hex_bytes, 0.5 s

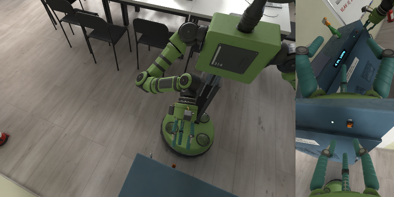R 111 580 165, -16 50 -85, -90 -43 -8, 45. L 468 407 198, -93 7 -36, -34 17 92, 102. Camera 1784, -1 85 53, 100 2 0

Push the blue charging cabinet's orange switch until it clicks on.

8837E65BA7F6818804000800800800800800800000
